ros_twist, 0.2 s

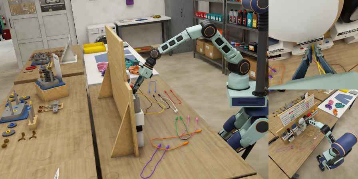R 707 224 207, 54 24 -81, 40 -92 0, 10. Base. Camera 286 1905 855, 22 -91 -34, -97 -20 -10

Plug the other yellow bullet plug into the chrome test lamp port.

twist: {linear: {x: 0.000, y: 0.000, z: 0.000}, angular: {x: -0.01, y: -0.01, z: -0.02}}
gripper: {position: 0.028}
cmd_vel: {linear: {x: -0.002, y: -0.001}, angular: {z: 0.00}}
